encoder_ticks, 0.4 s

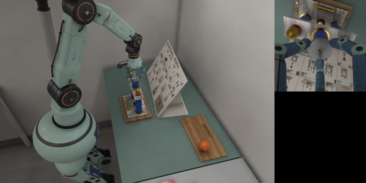R joints -28 12 120 -5 42 -42, 347 187 247, 0 0 -100, 28 96 0, 42, tips 0 -29 146, 25 15 146, -25 14 146. Torso joints 291. Base. Camera 173 -779 1010, 14 73 -66, 97 -22 -4
1729,2189,3410,1992,2527,1566,42,0,-29,146,25,15,146,-25,14,146,291,0,0,2048

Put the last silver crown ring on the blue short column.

1730,2196,3415,1991,2515,1567,43,0,-31,146,27,15,146,-27,15,146,291,0,0,2048
